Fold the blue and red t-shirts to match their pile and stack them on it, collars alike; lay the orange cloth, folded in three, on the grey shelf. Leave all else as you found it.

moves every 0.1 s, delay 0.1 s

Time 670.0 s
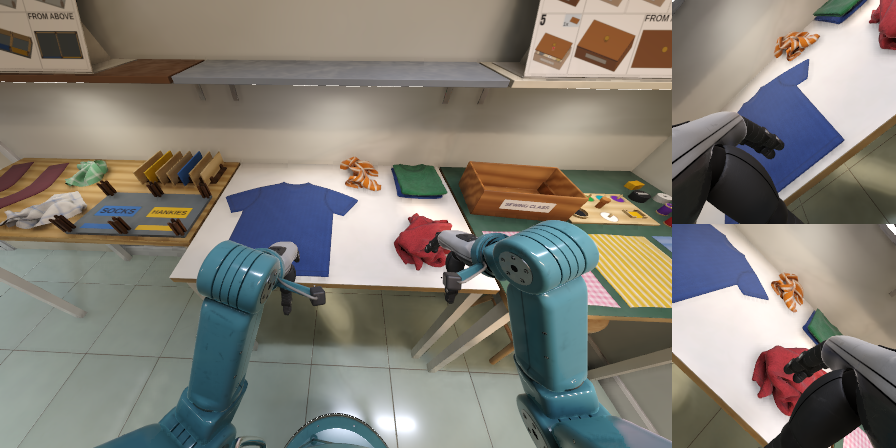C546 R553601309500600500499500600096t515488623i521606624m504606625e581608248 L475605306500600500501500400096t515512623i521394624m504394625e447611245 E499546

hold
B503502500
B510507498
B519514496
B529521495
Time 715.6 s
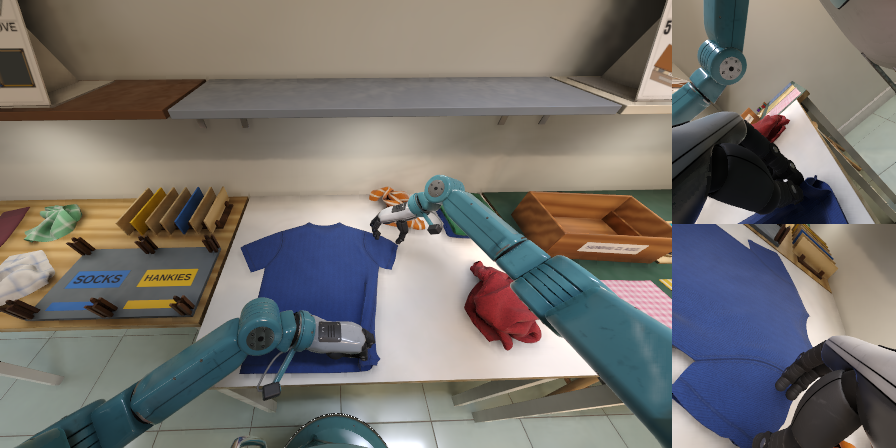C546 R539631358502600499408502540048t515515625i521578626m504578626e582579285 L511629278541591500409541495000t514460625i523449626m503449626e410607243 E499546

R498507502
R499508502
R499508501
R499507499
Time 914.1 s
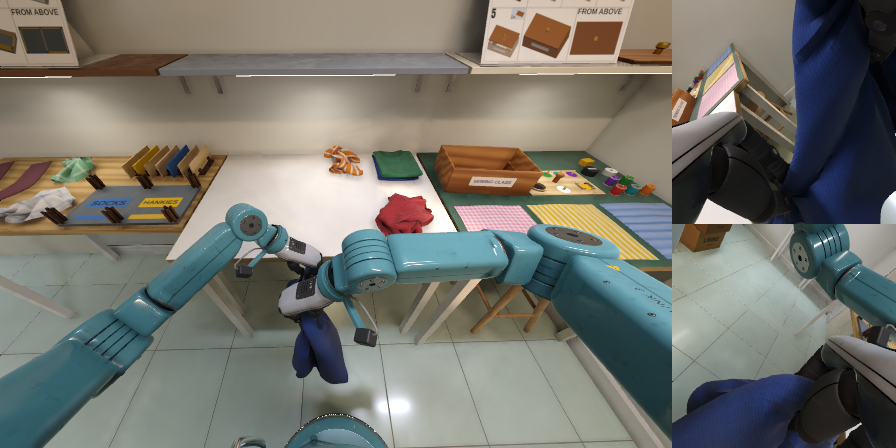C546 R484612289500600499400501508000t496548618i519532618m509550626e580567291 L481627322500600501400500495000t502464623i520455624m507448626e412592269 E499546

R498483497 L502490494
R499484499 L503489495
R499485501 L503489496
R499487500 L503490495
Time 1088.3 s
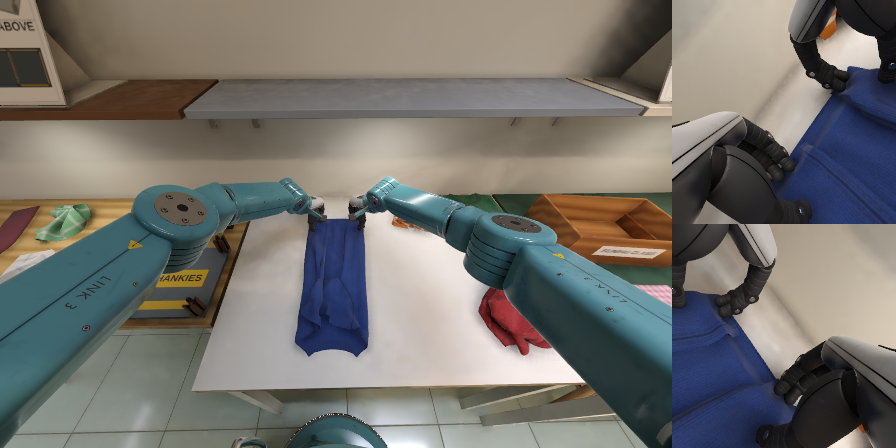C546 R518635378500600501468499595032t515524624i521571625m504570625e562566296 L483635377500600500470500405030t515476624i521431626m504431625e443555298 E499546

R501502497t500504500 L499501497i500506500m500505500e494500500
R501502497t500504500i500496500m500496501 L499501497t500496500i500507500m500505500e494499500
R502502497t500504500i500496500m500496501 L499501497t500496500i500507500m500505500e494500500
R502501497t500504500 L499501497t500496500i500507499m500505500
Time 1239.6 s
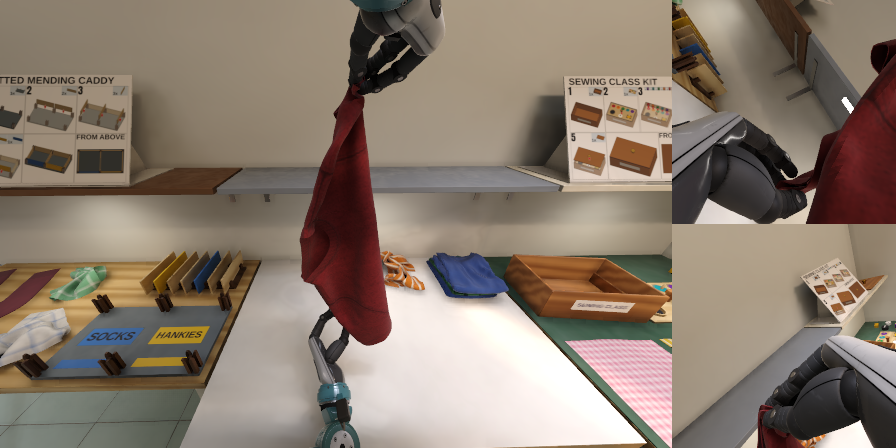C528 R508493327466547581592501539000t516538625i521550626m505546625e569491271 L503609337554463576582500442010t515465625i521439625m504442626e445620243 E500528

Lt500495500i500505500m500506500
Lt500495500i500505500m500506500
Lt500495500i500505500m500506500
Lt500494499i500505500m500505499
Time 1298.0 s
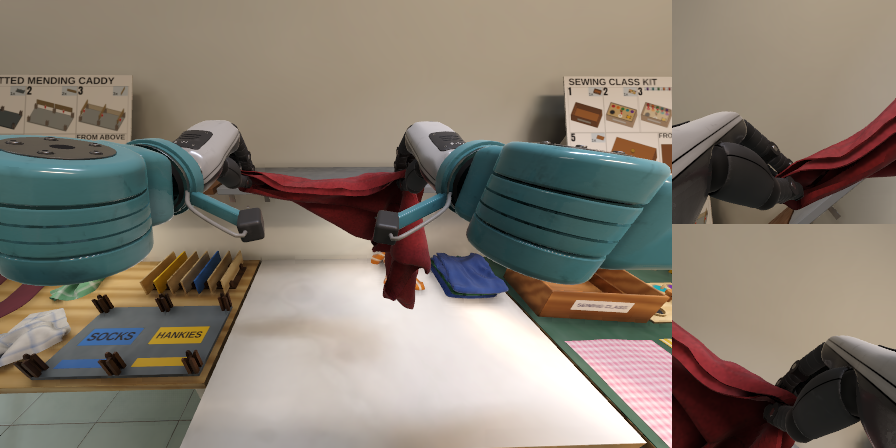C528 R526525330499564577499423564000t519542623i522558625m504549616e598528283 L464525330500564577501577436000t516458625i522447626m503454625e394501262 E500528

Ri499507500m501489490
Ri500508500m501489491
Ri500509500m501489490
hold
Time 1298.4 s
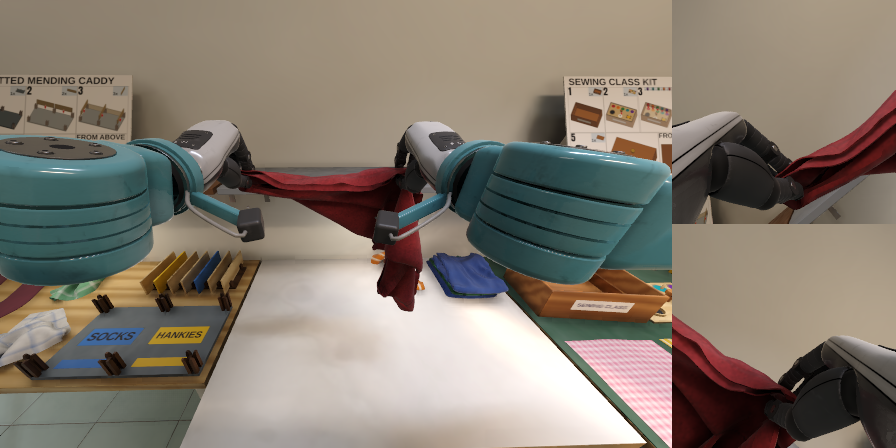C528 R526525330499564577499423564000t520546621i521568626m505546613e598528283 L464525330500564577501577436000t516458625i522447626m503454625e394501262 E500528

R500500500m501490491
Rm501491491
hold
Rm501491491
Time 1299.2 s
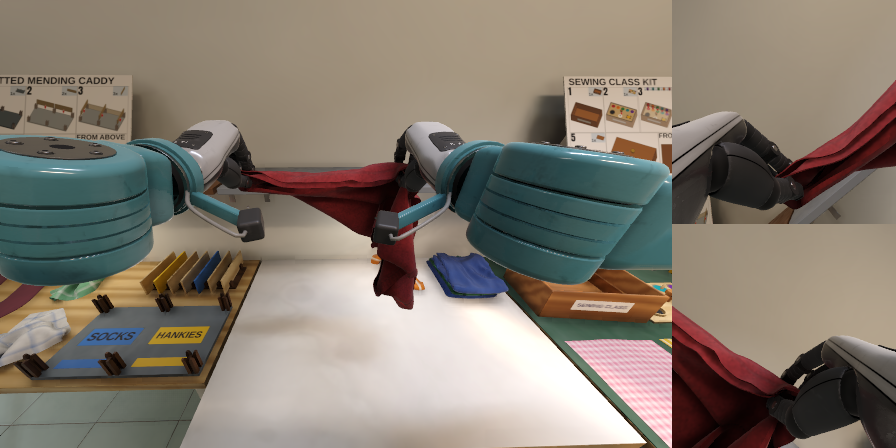C528 R526525331499564577499423564000t522550619i521574626m505544610e598528283 L464525330500564577501577436000t516458625i522447626m503454625e394501262 E500528

Rm500492491
hold
hold
hold
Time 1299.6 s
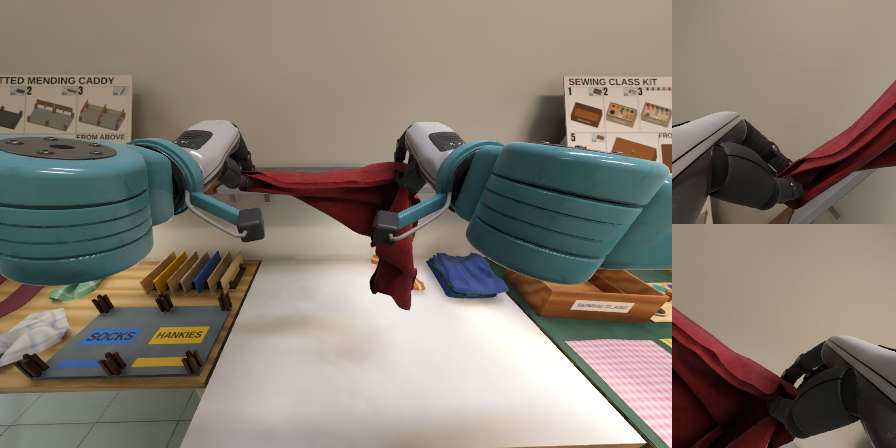C528 R526525331499564577499423564000t522551619i521574626m505543608e598528283 L464525330500564577501577436000t516458625i522447626m503454625e394501262 E500528

hold
hold
hold
hold
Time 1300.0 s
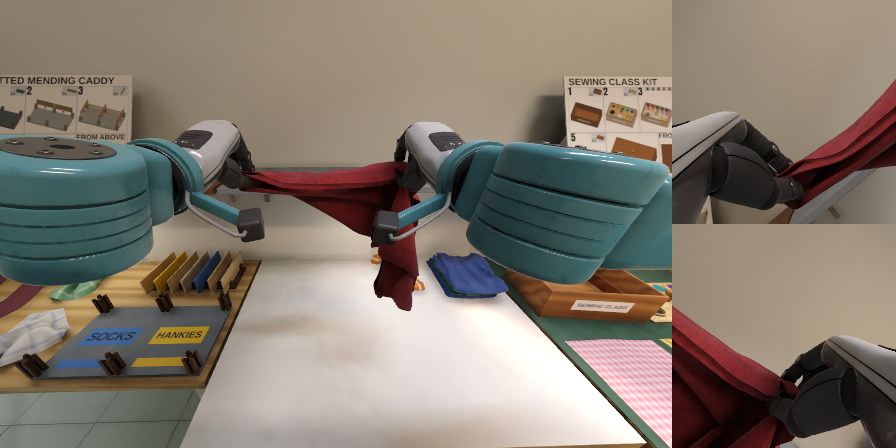C528 R526525331499564577499423564000t522551619i521574626m505543608e598528283 L464525330500564577501577436000t516458625i522447626m503454625e394501262 E500528

hold
hold
hold
hold
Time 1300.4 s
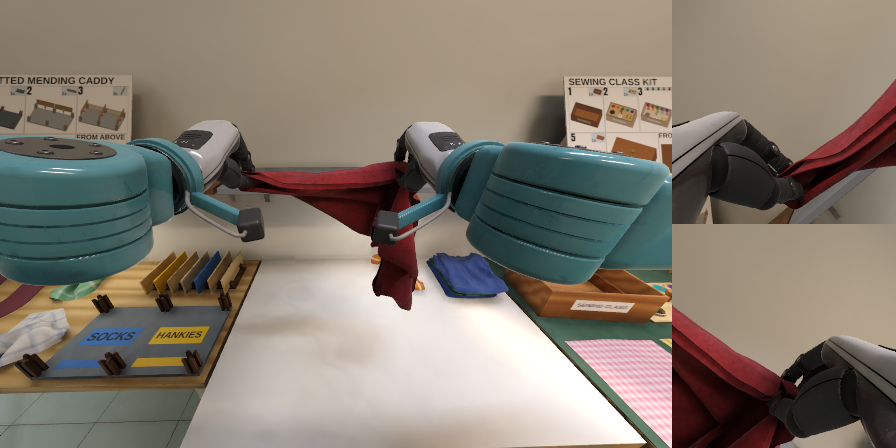C528 R526525331499564577499423564000t522551619i521574626m505543608e598528283 L464525330500564577501577436000t516458625i522447626m503454625e394501262 E500528

hold
hold
hold
hold
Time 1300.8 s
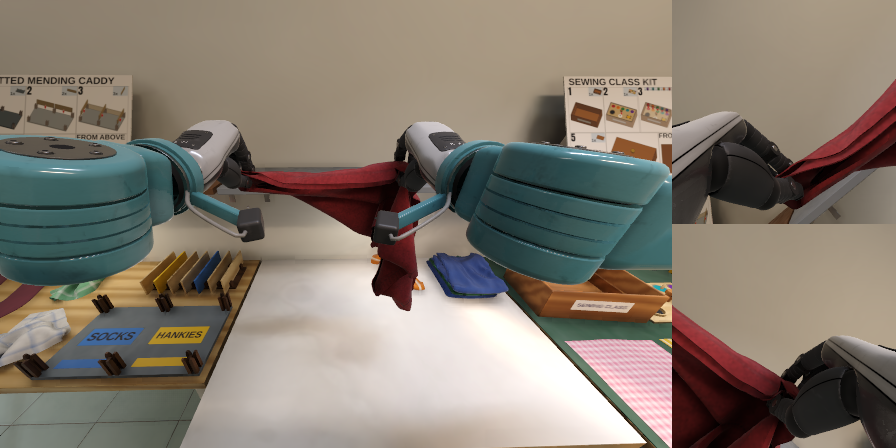C528 R526525331499564577499423564000t522551619i521574626m505543608e598528283 L464525330500564577501577436000t516458625i522447626m503454625e394501262 E500528

hold
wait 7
R500505500499500504500 L501500501499500500500
R500510500499499508500 L503499501
R500515501498499512500 L505499502499500500500
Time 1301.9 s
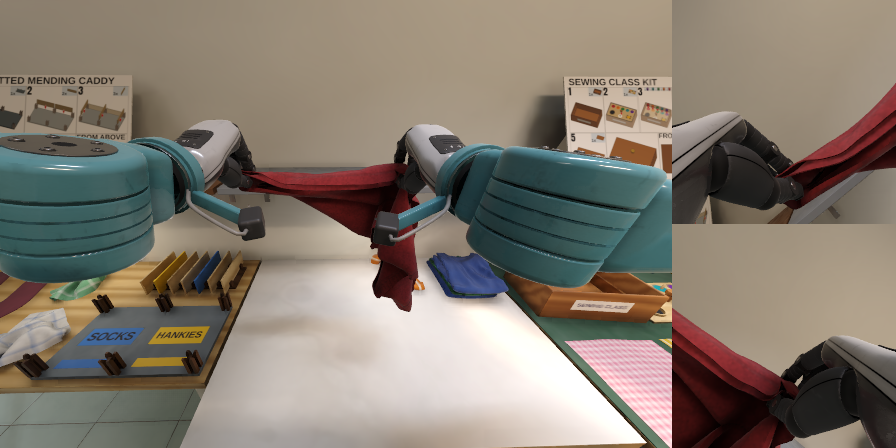C528 R526528330495564576503424564000t522551619i521574626m505543608e599531283 L465525331500565576501576435000t516458625i522447626m503454625e394501262 E500528

R500519501498498515500 L506499502498500500500
R499522501498498516500 L506498502
R499524501498498516500 L506498502498500500500
R498526501497498516500e508525498 L506499503
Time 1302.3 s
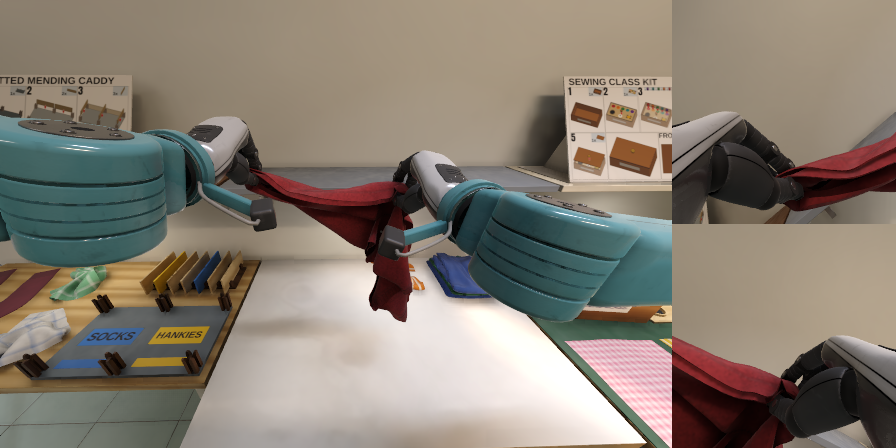C528 R525537331479564574518428567000t522551619i521574626m505543608e602541283 L468524331500567574501574433000t516458625i522447626m503454625e397500264 E500528

R498527501497498516500e509523496 L507499503498500500500
R496527501498498516500 L507498503
R494527500498498516500 L507497502498500500500
R492528500497498516500 L506499502
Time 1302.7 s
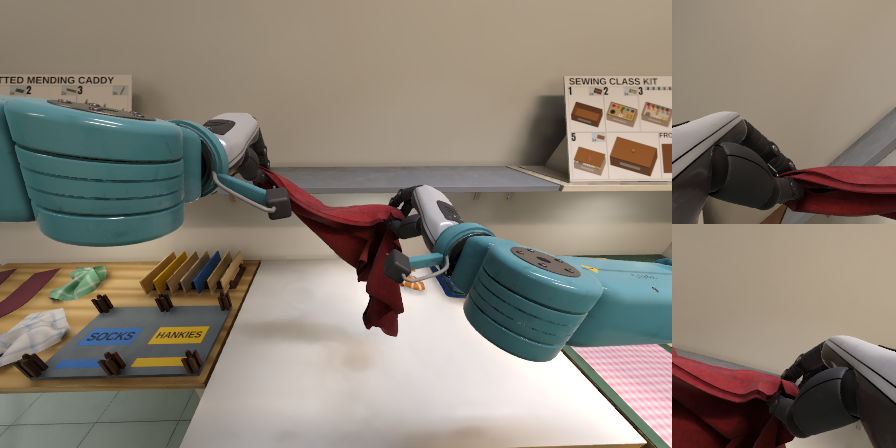C528 R522548331461559571533437570000t522551619i521574626m505543607e604552281 L470524333500569573501573431000t516458625i522447626m503454625e400498265 E500528

R490529501498498516500 L506499502498501500500
R488528501498497516500e497527497 L506498503
R486527501498498516500e496525498 L506498503498500500500
R484527500497498516500 L506499502
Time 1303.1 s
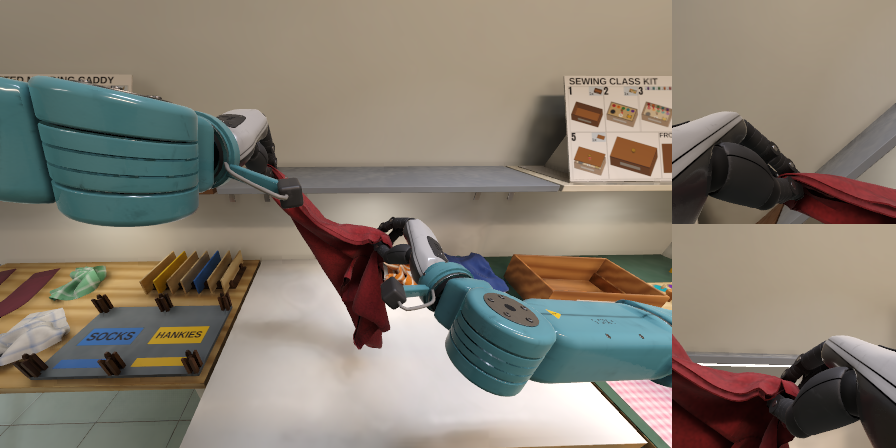C528 R517560331446550568544448573000t522551619i521574626m505543607e603564280 L473523334500571571501571429000t516458625i522447626m503454625e402498266 E500528

R483526500497498516500 L507498502499500500500
R482524501498498516500 L507498502498500500500
R481522501498498516500 L506498503498500500500
R481520501498498516500e487523497 L506499503498500500500
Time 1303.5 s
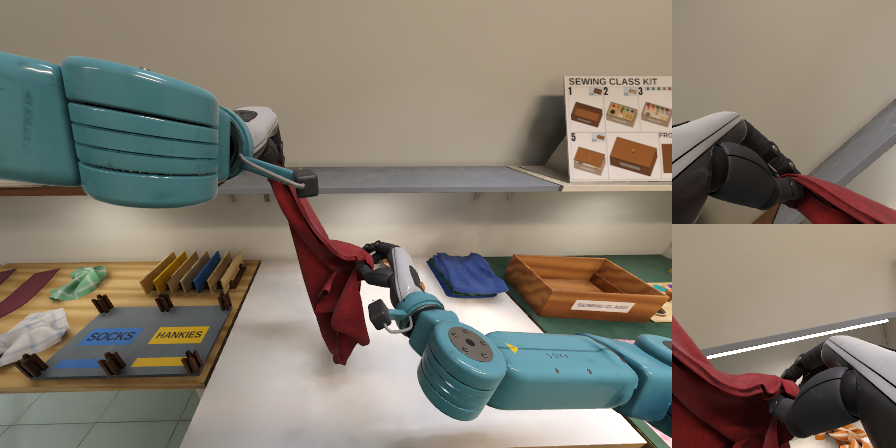C528 R509570332433538564553463576000t522551619i521574626m505543607e598576279 L476523335500573569501569427000t516458625i522447626m503454625e405497267 E500528

R480519501498498516500e487521497 L506499502
R480517501498498516500e486521497 L506498502498500500500
R481515501497498516500e485523496 L507498503
R481513502497497516500e484526492 L507498503498500500500
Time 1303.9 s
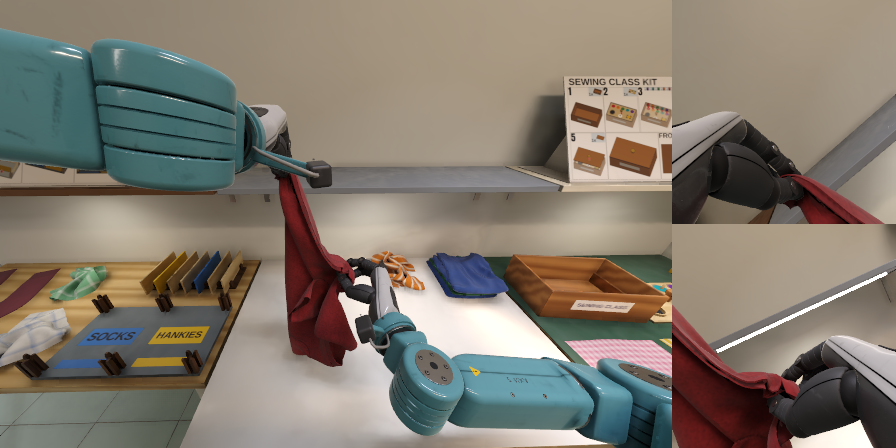C528 R500576332424523561557478579000t522551619i521574626m505543607e592585278 L479522336500574567501567426000t516458625i522447626m503454625e408496268 E500528

R482512502498497516500e483530487 L506499502
R483510501498498516500e482530484 L506498502499501500500
R484509501498498516500e481528484 L506498502498501500500
R488506501498499513500e484522486 L505499502498500500500
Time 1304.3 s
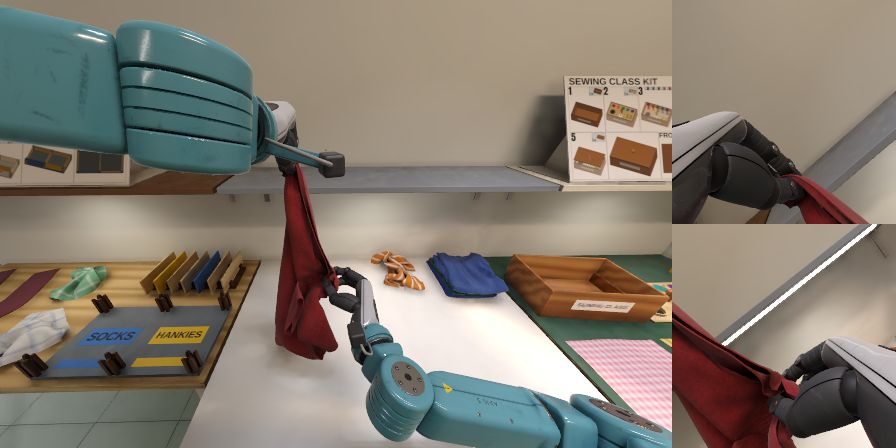C528 R492580333418506558557495582000t522551619i521574626m505543607e584598272 L481521337500576565500565424000t516458625i522447626m503454625e410495269 E500528

R493504501498499509500e489516489 L504500502
R496502501
R499501500500500501500
R500500500
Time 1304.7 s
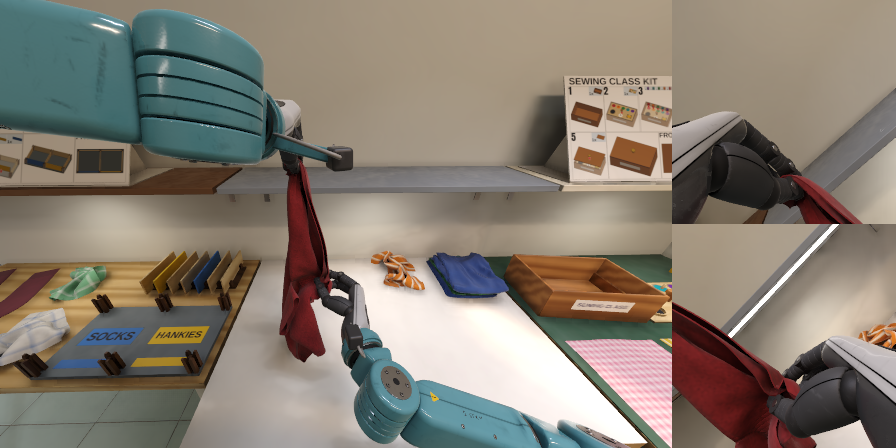C528 R490581333418500557557501582000t522551619i521574626m505543607e581602269 L482521337500577564500564423000t516458625i522447626m503454625e411495269 E500528

hold
hold
hold
hold
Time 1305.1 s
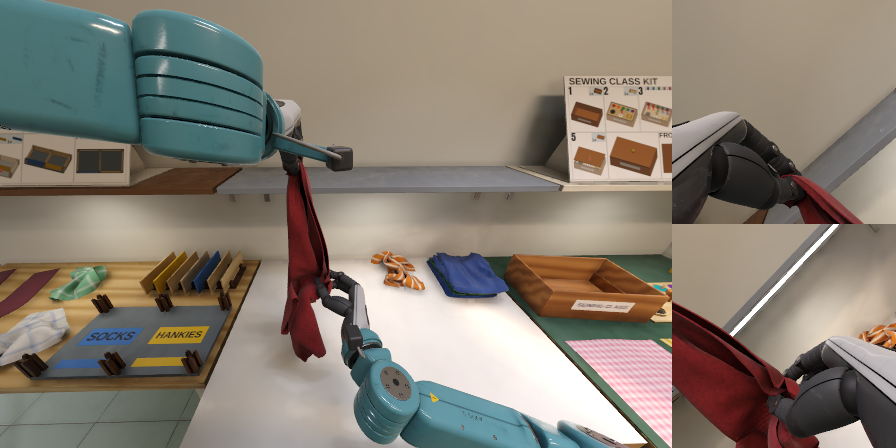C528 R490581333418500557557500582000t522551619i521574626m505543607e581602269 L482521337500577564500564423000t516458625i522447626m503454625e411495269 E500528

hold
hold
hold
hold
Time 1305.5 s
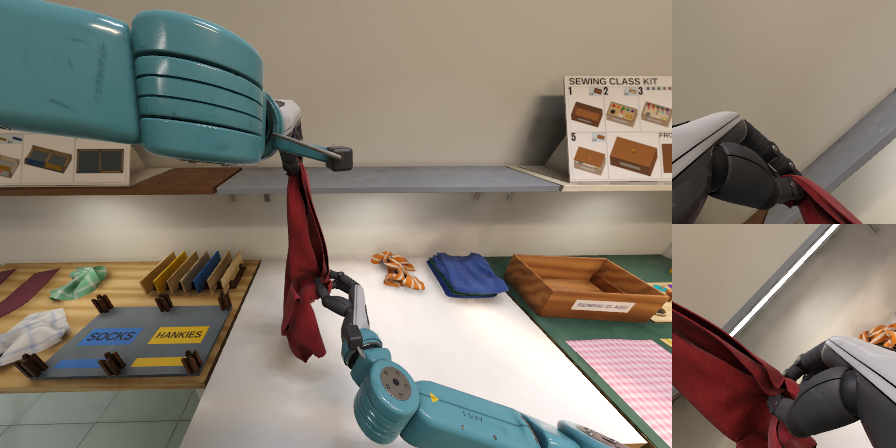C528 R490581333418500557557500582000t522551619i521574626m505543607e581602269 L482521337500577564500564423000t516458625i522447626m503454625e411495269 E500528

hold
hold
hold
hold
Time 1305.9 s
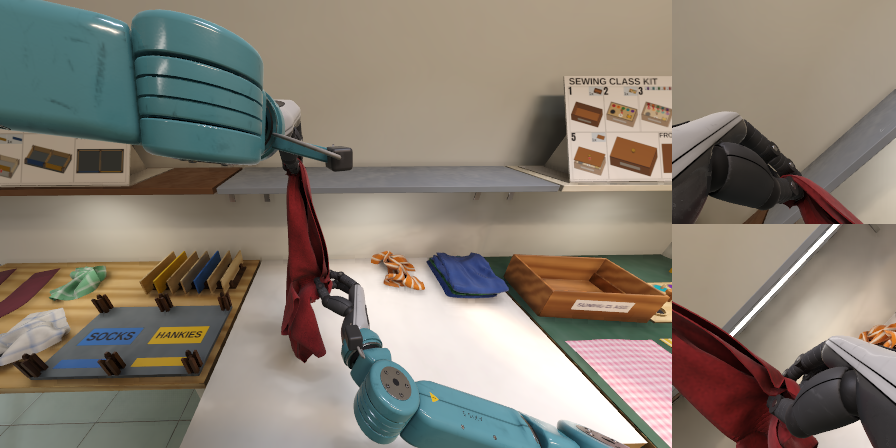C528 R490581333418500557557500582000t522551619i521574626m505543607e581602269 L482521337500577564500564423000t516458625i522447626m503454625e411495269 E500528

hold
hold
hold
hold
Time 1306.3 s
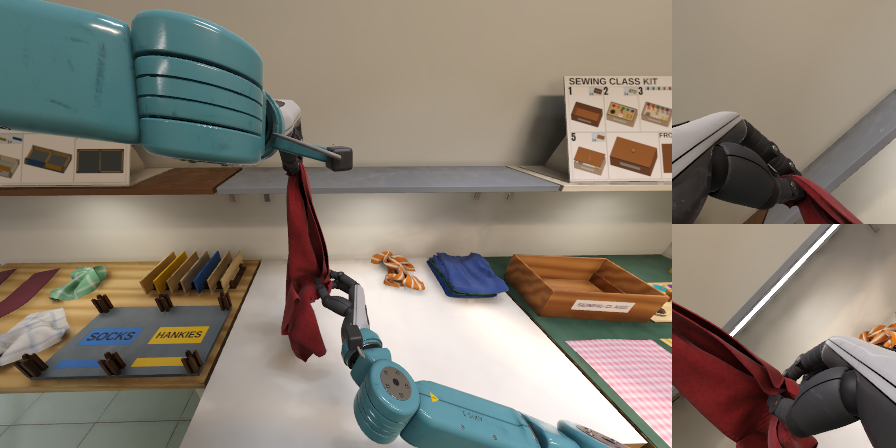C528 R490581333418500557557500582000t522551619i521574626m505543607e581602269 L482521337500577564500564423000t516458625i522447626m503454625e411495269 E500528

hold
hold
hold
hold
hold
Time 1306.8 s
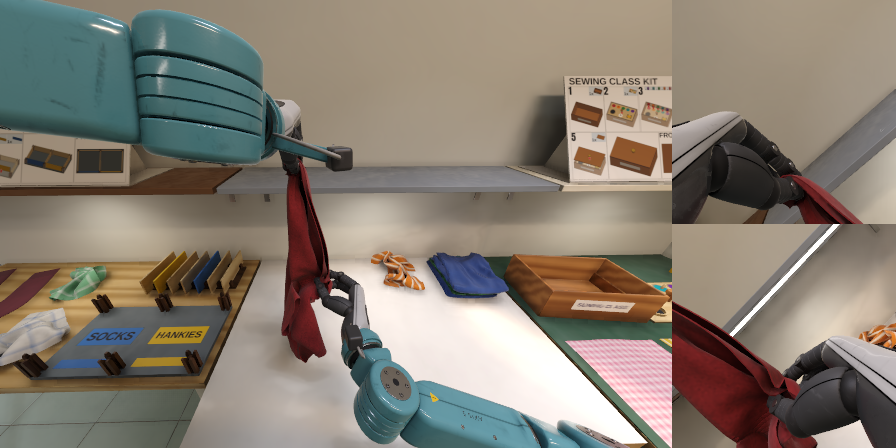C528 R490581333418500557557500582000t522551619i521574626m505543607e581602269 L482521337500577564500564423000t516458625i522447626m503454625e411495269 E500528

hold
hold
hold
hold
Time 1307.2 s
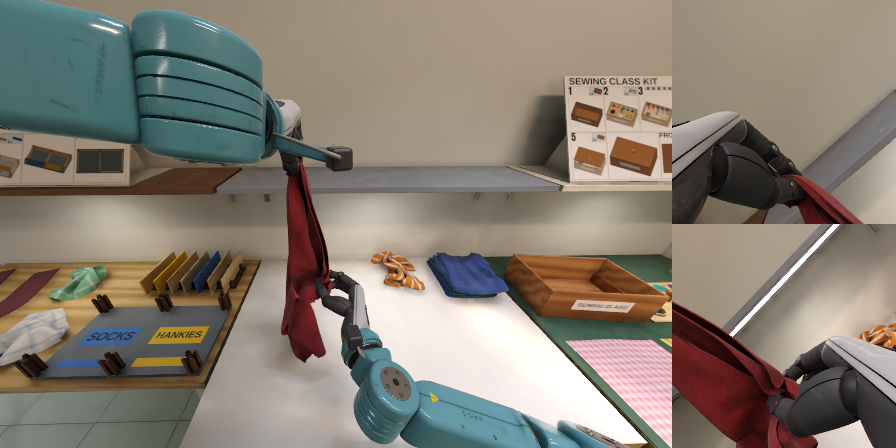C528 R490581333418500557557500582000t522551619i521574626m505543607e581602269 L482521337500577564500564423000t516458625i522447626m503454625e411495269 E500528

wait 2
R500501500t494494502i500491500m500504508
R501502501t491465506i500495500m499534521e498505494
R501502501t490457504i500498499m498543520e498508492
R502502501t490458501i500503499m498543513e498507492
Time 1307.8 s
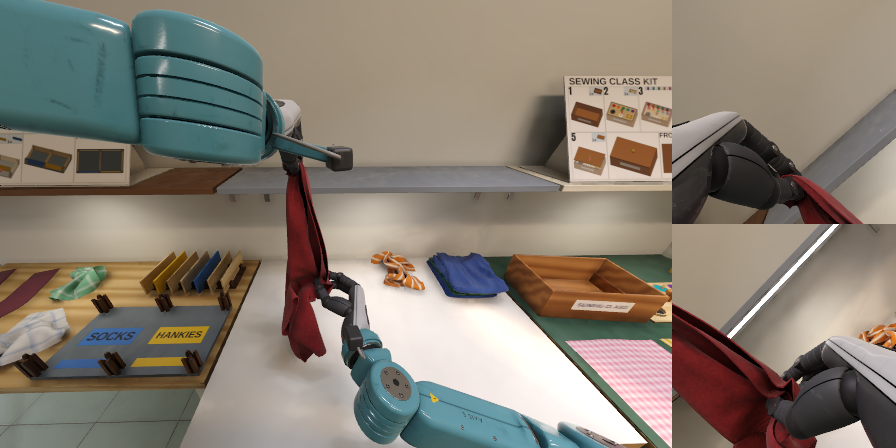C528 R490582333418500557557500582012t517536623i521568626m505557621e581604267 L482521337500577564500564423000t516458625i522447626m503454625e411495269 E500528

R502502501t498487500i500504500m498525503e499506493
R503503501t502505500m500500499e500506493
R503502501t503512501m501487498e500506493
R504500500t502509500m501485497e500505493
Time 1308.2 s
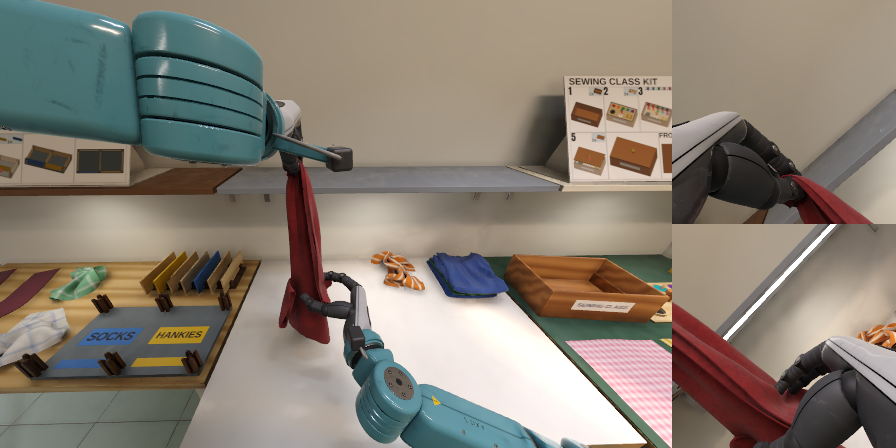C528 R491583334418500557557501582050t514514624i521573625m503586627e580606264 L482521337500577564500564423000t516458625i522447626m503454625e411495269 E500528

R503499500m501491498e499505493
R503500500t501507499i500491499e499505493
Rt502517496i500484496m500495498e498505493
R501500499t502521495i500482496m500493498
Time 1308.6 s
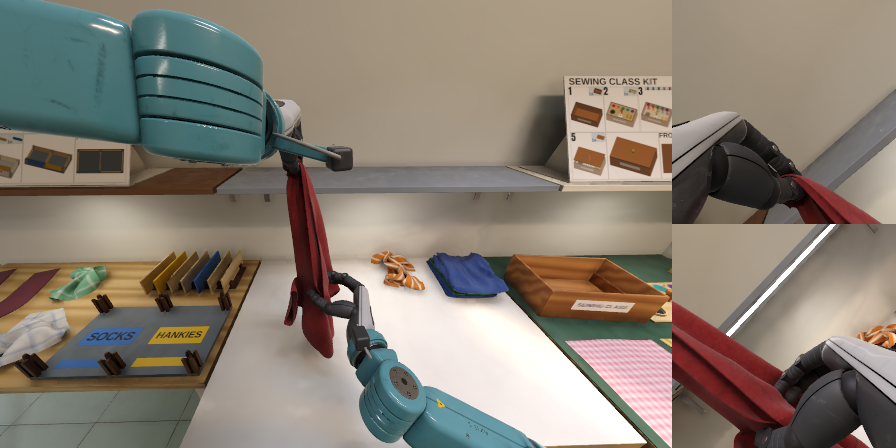C528 R492583334418500557557500582034t515522624i521569625m504574625e580608261 L482521337500577564500564423000t516458625i522447626m503454625e411495269 E500528

Rt501512498i500490498m500494499
Rt500501501i500498501
Rt499495502m500499501
Rt499495502i500501501m500499501
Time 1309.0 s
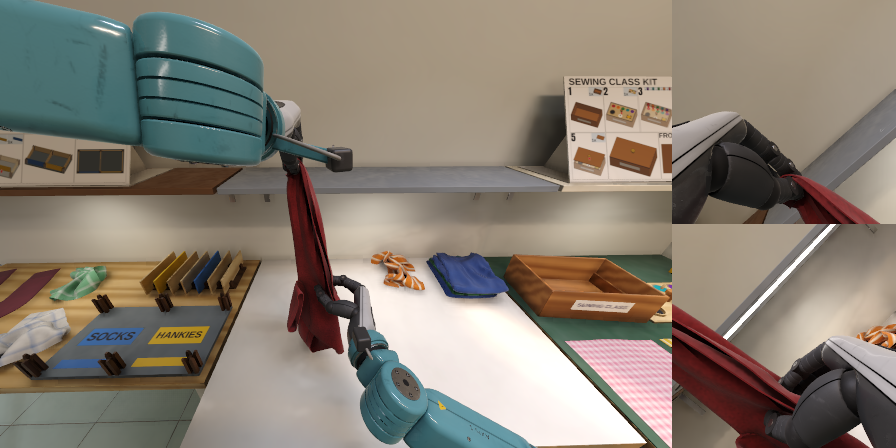C528 R492583334418500557557501582012t516535622i521557623m504567624e580609261 L482522337500577564500564423000t516458625i522447626m503454625e411495269 E500528

Ri500501501
Rt500497501
Rm500499501
Rt500498501
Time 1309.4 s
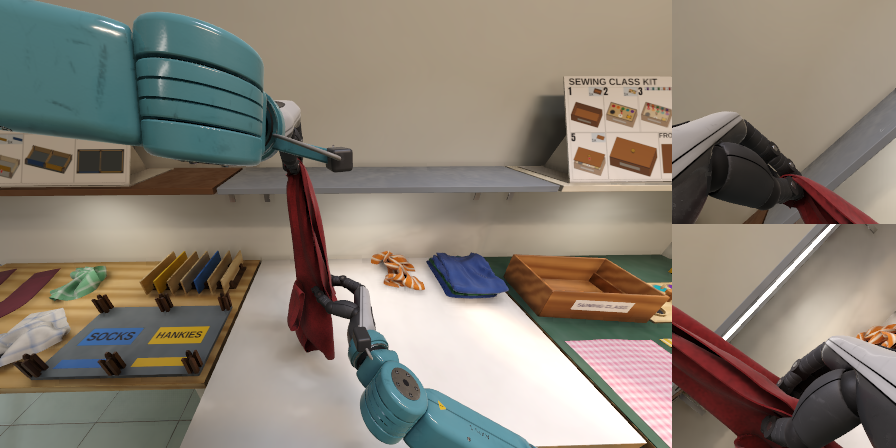C528 R493583334418500557557501582017t515531623i521558624m504567625e580609261 L482521337500577564500564423000t516458625i522447626m503454625e411495269 E500528

hold
Rm500499500
Ri500500501
hold
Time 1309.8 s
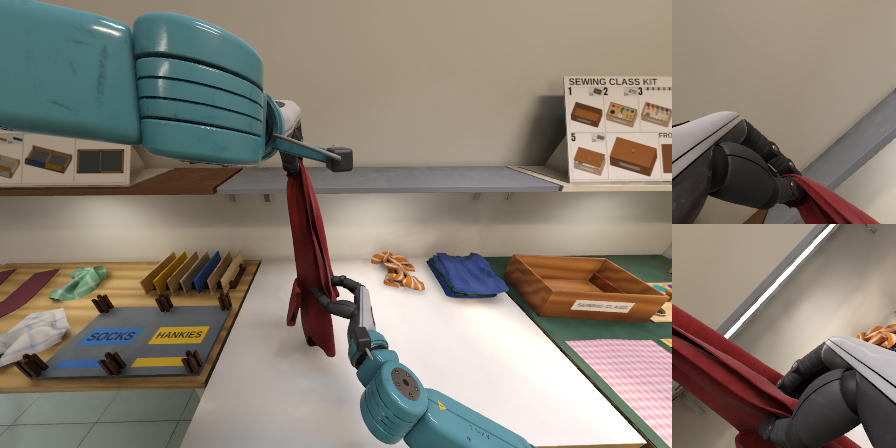C528 R493583334418500557557500582018t515529624i521558625m504566625e580609261 L482521337500577564500564423000t516458625i522447626m503454625e411495269 E500528

Rm500499500
Ri500499500
Rm500499500
Ri500499500
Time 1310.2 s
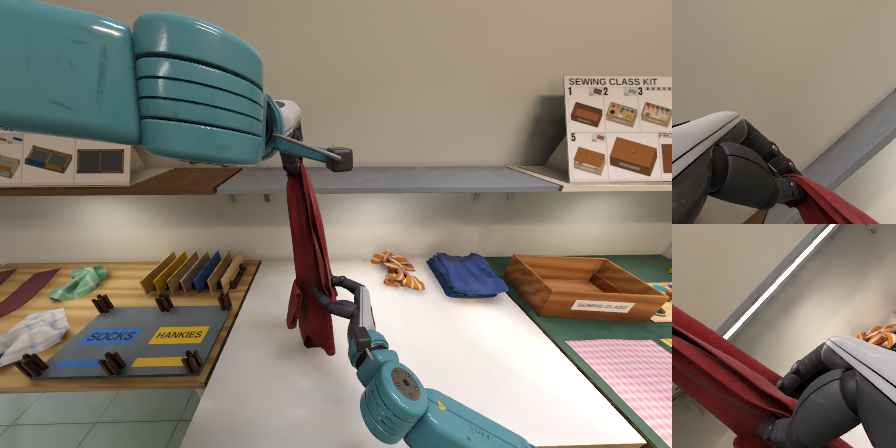C528 R493583334418500557557500582017t515529624i521558625m504565625e580609261 L482521337500577564500564423000t516458625i522447626m503454625e411495269 E500528

Rm500499500
Rt500501500
hold
Ri500499500
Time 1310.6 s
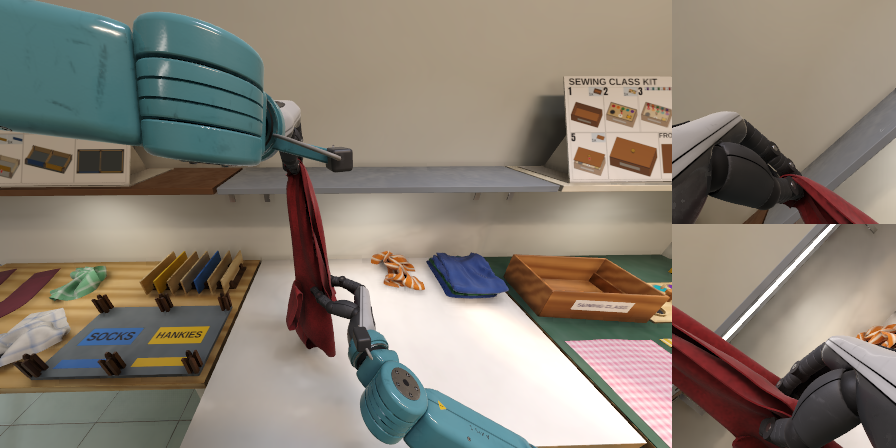C528 R493583334418500557557500582016t515530624i521557626m504564625e580609261 L482521337500577564500564423000t516458625i522447626m503454625e411495269 E500528

hold
hold
Rm500499500
hold
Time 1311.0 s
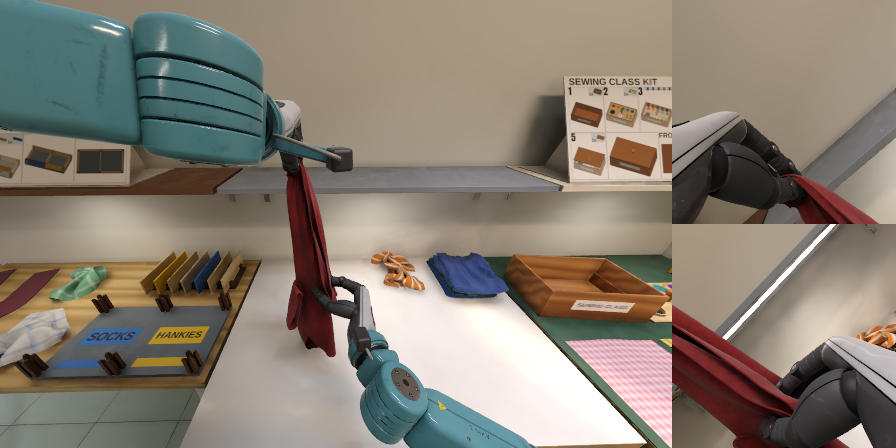C528 R493583334418500557557500582015t515530624i521557626m504564625e580609261 L482521337500577564500564423000t516458625i522447626m503454625e411495269 E500528

hold
Rt500501500
Ri500499500
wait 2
Rm500499500
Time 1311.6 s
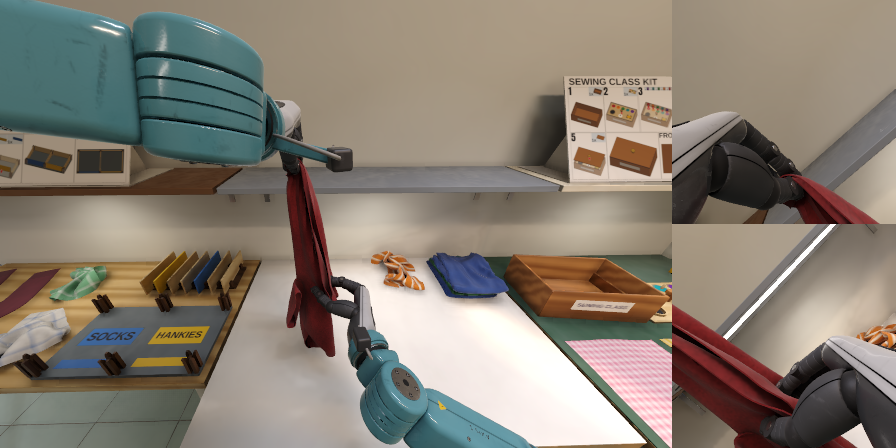C528 R493583334418500557557500582014t515531624i521556626m504563625e580609261 L482521337500577564500564423000t516458625i522447626m503454625e411495269 E500528

hold
Rt500501500
hold
Ri500499500
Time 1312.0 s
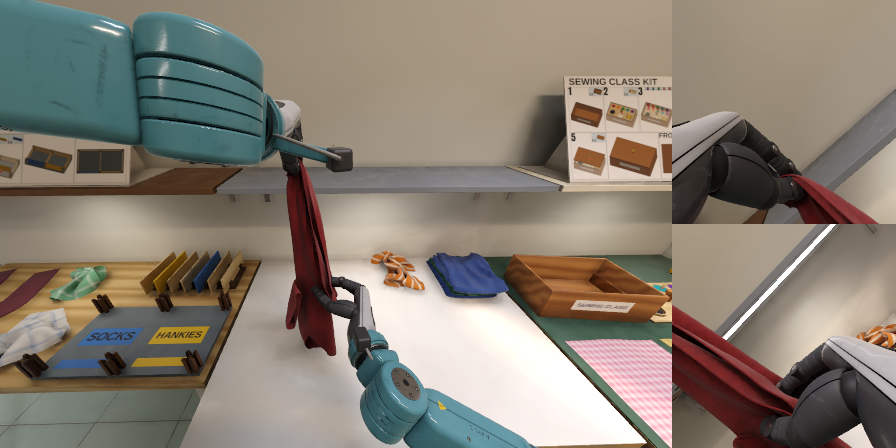C528 R493583334418500557557500582013t515531624i521556626m504562625e580609261 L482521337500577564500564423000t516458625i522447626m503454625e411495269 E500528

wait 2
Rm500499500
hold
Rt500501500
hold
Ri500499500
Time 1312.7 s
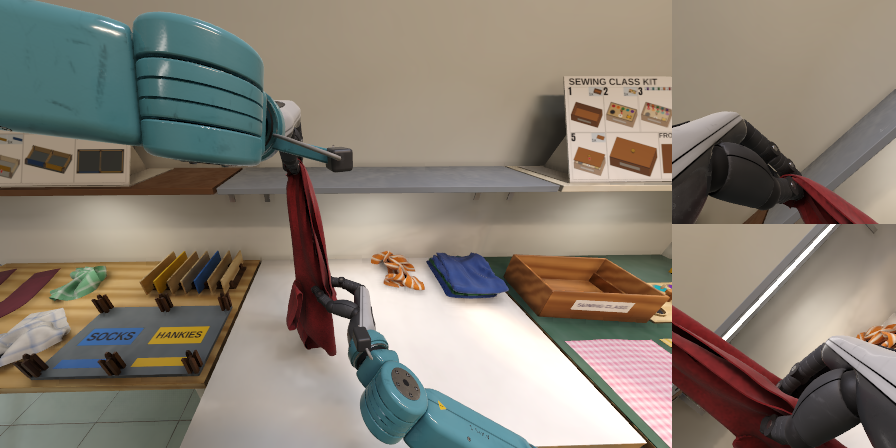C528 R493583334418500557557500582011t516532624i521555626m504561625e580609261 L482521337500577564500564423000t516458625i522447626m503454625e411495269 E500528

hold
hold
hold
Rm500499500
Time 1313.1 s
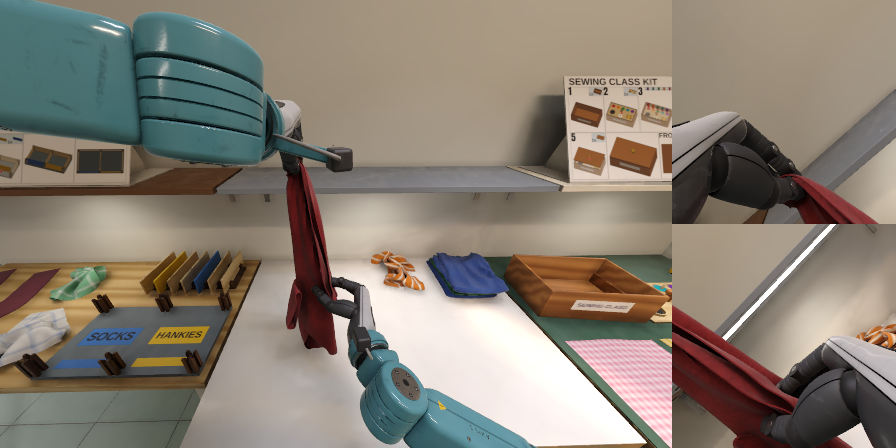C528 R493583334418500557557500582011t516532624i521554626m504561625e580609261 L482521337500577564500564423000t516458625i522447626m503454625e411495269 E500528

hold
Rt500501500
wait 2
Rt499500500i500501500m500501500
Rt499495500i500508500m500506500
Rt500490500i500516500m500510500
Rt500490500i500516500m500510500
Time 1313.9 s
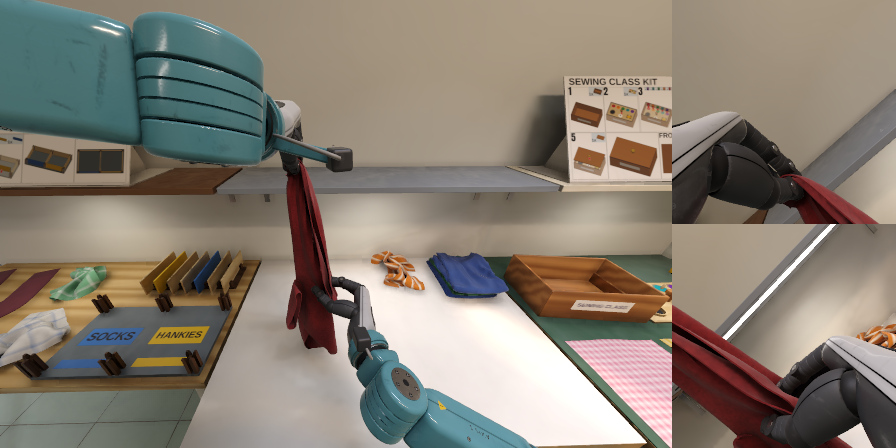C528 R493583334418500557557500582019t515529624i521561626m504565625e580609261 L482521337500577564500564423000t516458625i522447626m503454625e411495269 E500528

Rm500507500
hold
hold
hold
